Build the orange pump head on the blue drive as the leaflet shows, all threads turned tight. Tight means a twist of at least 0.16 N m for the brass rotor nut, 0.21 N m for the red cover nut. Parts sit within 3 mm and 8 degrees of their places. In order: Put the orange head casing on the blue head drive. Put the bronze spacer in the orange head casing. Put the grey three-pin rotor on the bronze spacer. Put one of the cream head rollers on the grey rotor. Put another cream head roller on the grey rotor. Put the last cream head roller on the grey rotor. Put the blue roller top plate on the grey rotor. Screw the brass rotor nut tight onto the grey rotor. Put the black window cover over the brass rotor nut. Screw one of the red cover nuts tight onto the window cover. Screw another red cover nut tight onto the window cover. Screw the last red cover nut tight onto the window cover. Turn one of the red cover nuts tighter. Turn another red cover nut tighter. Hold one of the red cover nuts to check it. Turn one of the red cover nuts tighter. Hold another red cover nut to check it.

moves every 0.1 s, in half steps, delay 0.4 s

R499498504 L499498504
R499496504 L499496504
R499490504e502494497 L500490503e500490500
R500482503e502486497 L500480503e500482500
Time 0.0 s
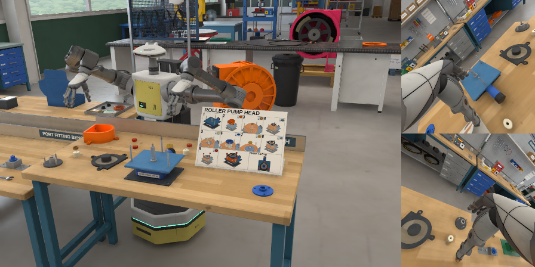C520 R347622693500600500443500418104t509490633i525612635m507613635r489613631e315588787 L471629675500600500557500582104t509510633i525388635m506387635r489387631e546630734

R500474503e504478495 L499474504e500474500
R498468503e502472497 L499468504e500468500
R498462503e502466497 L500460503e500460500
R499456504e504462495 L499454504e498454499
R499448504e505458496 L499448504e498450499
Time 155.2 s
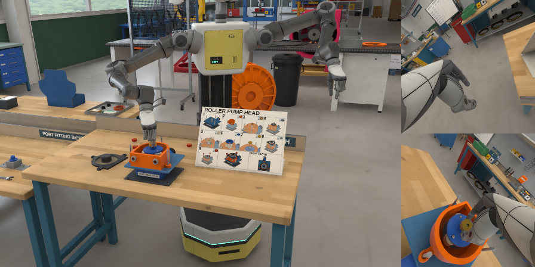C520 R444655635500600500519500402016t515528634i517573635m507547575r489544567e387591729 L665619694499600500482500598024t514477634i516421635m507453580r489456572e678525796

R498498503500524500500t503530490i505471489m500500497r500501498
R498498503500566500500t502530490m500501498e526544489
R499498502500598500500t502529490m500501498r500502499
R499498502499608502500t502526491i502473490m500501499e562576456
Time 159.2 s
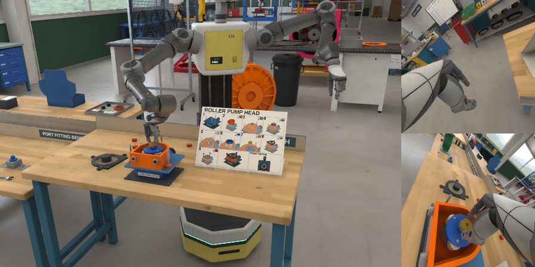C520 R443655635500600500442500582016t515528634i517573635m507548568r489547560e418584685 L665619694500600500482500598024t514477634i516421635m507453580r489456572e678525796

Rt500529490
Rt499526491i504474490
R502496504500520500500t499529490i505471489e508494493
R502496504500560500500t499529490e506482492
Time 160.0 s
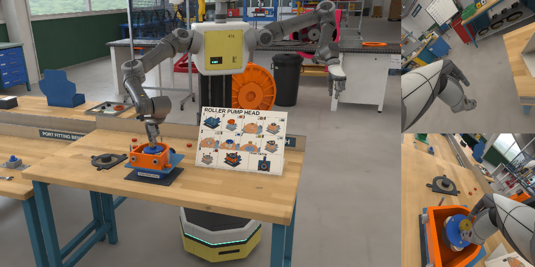C520 R443655635500600500462500593016t515528634i516572635m507548568r489547560e419583684 L665619694500600500482500598024t514477634i516421635m507453580r489456572e678525796

R500496503500596497500t499530489
R500496503500596497500t499530489e450510547
R500496503500596500500t499527491i505474491
R500496503500596500500t499530490i505472489
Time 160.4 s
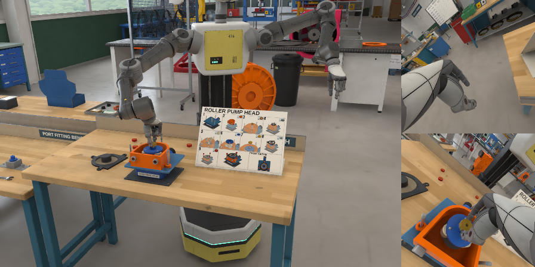C520 R443655635499600500533501594016t515528634i516572635m507548568r489547560e416582686 L665619694499600500482500598024t514477634i516421635m507453580r489456572e678525796

R500496503498572499500t499530490
R499496504497534498500t499530490
Rt499530489
Rt498527491i505474491
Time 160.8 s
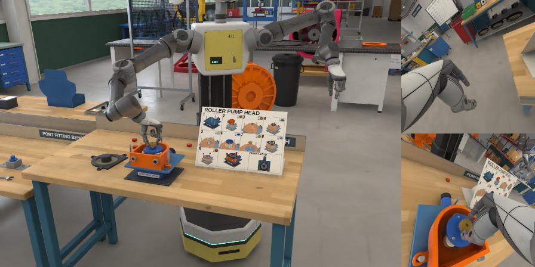C520 R443655635499600501588501548016t515528634i517572635m507548568r489547560e405584696 L665619694499600500482500598024t514477634i516421635m507453580r489456572e678525796

Rt497519494i504481494m500501499r500500499
Rt495513497i502488497
Rt496513497
Rt496513497
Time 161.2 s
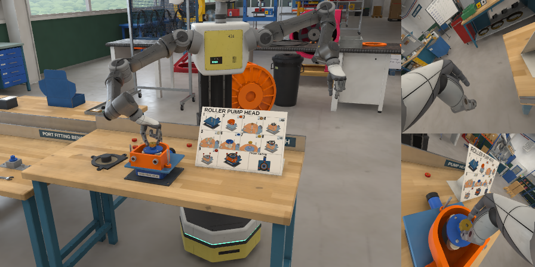C520 R443655635500600500597500525016t515528634i516572635m507548568r489547560e399585704 L665619694500600500482500598024t514477634i516421635m507453580r489456572e678525796

R499496504500506500500t496514496
R500496503500538500500t496514496r500500501
R500496503500568500500t497516496i502486496m500499501
R499496504500550500500t497519495i502483495
R499496504498518499500t497522494i502480494
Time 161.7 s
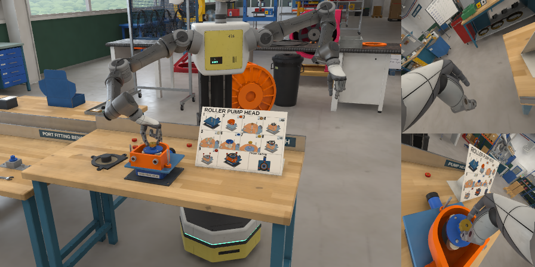C520 R443655635500600500597500525017t515527634i517572635m507549567r489547559e399585704 L665619694500600500482500598024t514477634i516421635m507453580r489456572e678525796

R500496503498504499500t498525492i503477492
Rt498527491i503474491
Rt498525492i503476492
Rt496517495i502484495m500501499r500500499
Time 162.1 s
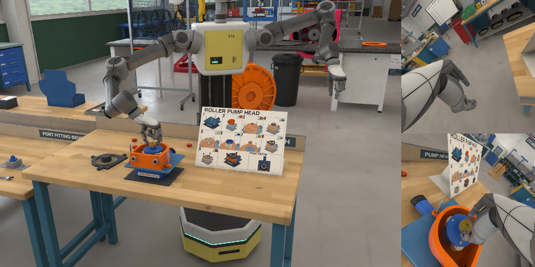C520 R443655635500600500600500493017t515527634i517572635m507548568r489547560e393583711 L665618694500600500482500598024t514477634i516421635m507453580r489456572e678525796

Rt496513497i503488497
Rt496513497
R500496503500508500500t498507498i501494498
R500496503500520500500t500501500i499500500m500499501r500500501
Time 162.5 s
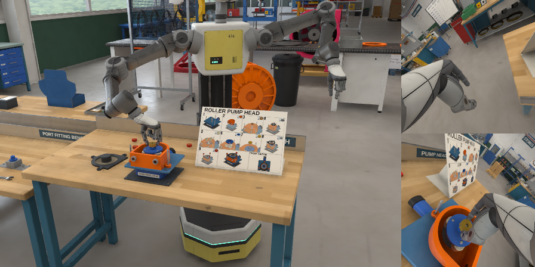C520 R443655635500600500600500491016t515528634i516572635m507548568r489547560e393583712 L665619694500600500482500598024t514477634i516421635m507453580r489456572e678525796

R500496503500528500500t500500499i499500500
R499498504500532500500t500500499i499500500
R499498504500504500500i500501500
R499500502500450500500t500500501
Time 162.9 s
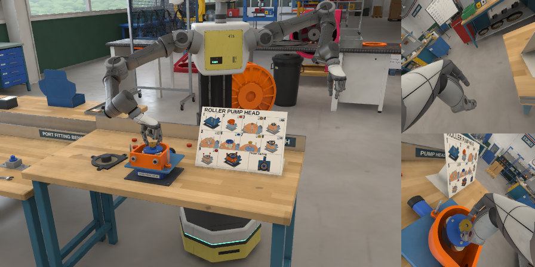C520 R443655635500600500599500488017t515527634i517572635m507549567r489547559e392583712 L665619694500600500482500598024t514477634i516421635m507453580r489456572e678525796

R500500500500414500500t499496501i500504500
R501500498500402500500t499492500i500508500m500499506r500498505
R503498500500400500500m500498508
R500496503500400503500m500499508r500499506
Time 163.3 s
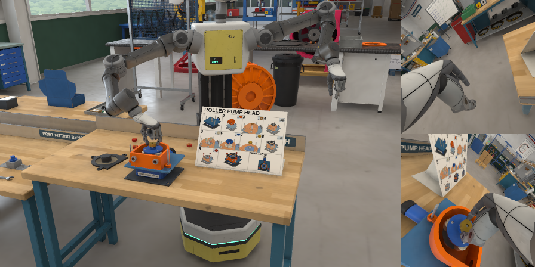C520 R443655636500600500597500474020t514525633i516575635m507548568r489547560e390581715 L665619694500600500482500598024t514477634i516421635m507453580r489456572e678525796

R499496504500400503500t500499500i500502500m500500506r500499505
R500496503502400501500i500501500r500499505
R500496503502402501500m500500502
R500496503500402503500m500500501r500499502
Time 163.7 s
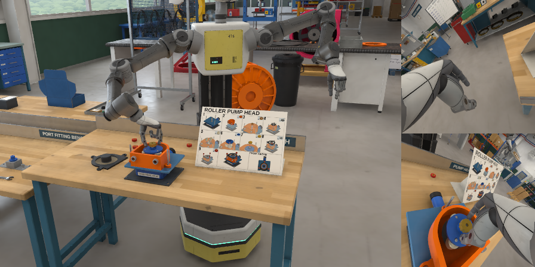C520 R443656635501600499591500542029t513519634i516582635m507547573r489545564e402585700 L665619694500600500482500598024t514477634i516421635m507453580r489456572e678525796

R500496503500400503500
R500496503500400503500e531466468
R499498502500400503500
R499498502500402503500
